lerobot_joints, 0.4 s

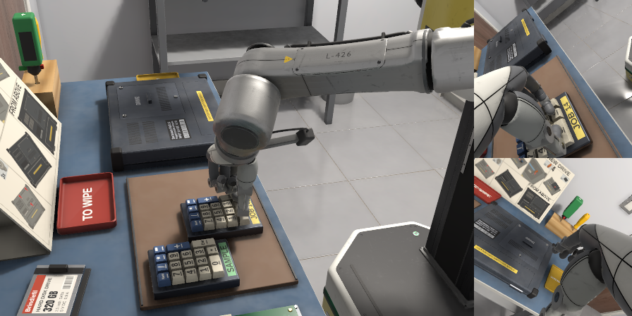R joints 92 71 -59 113 -101 87 -117, 562 -179 257, 0 0 -100, 100 0 0, 104, tips 9 -10 133, 25 112 135, 7 113 135, -11 113 131. L joints 88 67 -93 89 131 -57 -63, 657 290 39, 0 10 -99, -4 99 10, 8, tips 17 -32 122, 19 -66 122, 7 -47 80, -11 -44 71. Torso joints 610. Camera 827 956 569, -21 -82 -54, -97 23 2
{"right_j1.pos": 92.0, "right_j2.pos": 70.6, "right_j3.pos": -59.3, "right_j4.pos": 112.5, "right_j5.pos": -100.9, "right_j6.pos": 87.1, "right_j7.pos": -117.1, "right_grip.pos": 100, "right_thumb_x.pos": 8.8, "right_thumb_y.pos": -10.0, "right_thumb_z.pos": 133.1, "right_index_x.pos": 24.9, "right_index_y.pos": 112.2, "right_index_z.pos": 134.9, "right_middle_x.pos": 6.5, "right_middle_y.pos": 112.7, "right_middle_z.pos": 135.3, "right_ring_x.pos": -11.4, "right_ring_y.pos": 113.1, "right_ring_z.pos": 131.3, "left_j1.pos": 87.9, "left_j2.pos": 66.7, "left_j3.pos": -93.1, "left_j4.pos": 88.8, "left_j5.pos": 130.9, "left_j6.pos": -57.0, "left_j7.pos": -62.9, "left_grip.pos": 8, "left_thumb_x.pos": 16.7, "left_thumb_y.pos": -32.1, "left_thumb_z.pos": 122.0, "left_index_x.pos": 18.6, "left_index_y.pos": -65.9, "left_index_z.pos": 121.6, "left_middle_x.pos": 6.9, "left_middle_y.pos": -47.3, "left_middle_z.pos": 79.9, "left_ring_x.pos": -10.9, "left_ring_y.pos": -43.5, "left_ring_z.pos": 71.4, "t1.pos": 609.9}

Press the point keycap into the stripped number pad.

{"right_j1.pos": 92.0, "right_j2.pos": 70.7, "right_j3.pos": -59.3, "right_j4.pos": 112.7, "right_j5.pos": -100.9, "right_j6.pos": 87.1, "right_j7.pos": -116.9, "right_grip.pos": 100, "right_thumb_x.pos": 8.8, "right_thumb_y.pos": -9.9, "right_thumb_z.pos": 133.1, "right_index_x.pos": 24.9, "right_index_y.pos": 112.2, "right_index_z.pos": 134.9, "right_middle_x.pos": 6.5, "right_middle_y.pos": 112.7, "right_middle_z.pos": 135.4, "right_ring_x.pos": -11.4, "right_ring_y.pos": 113.0, "right_ring_z.pos": 131.4, "left_j1.pos": 88.4, "left_j2.pos": 72.0, "left_j3.pos": -90.5, "left_j4.pos": 90.1, "left_j5.pos": 134.9, "left_j6.pos": -55.3, "left_j7.pos": -58.8, "left_grip.pos": 32, "left_thumb_x.pos": 13.7, "left_thumb_y.pos": -16.3, "left_thumb_z.pos": 124.9, "left_index_x.pos": 15.9, "left_index_y.pos": -87.2, "left_index_z.pos": 126.4, "left_middle_x.pos": 6.8, "left_middle_y.pos": -46.7, "left_middle_z.pos": 79.4, "left_ring_x.pos": -10.7, "left_ring_y.pos": -43.7, "left_ring_z.pos": 70.7, "t1.pos": 610.6}
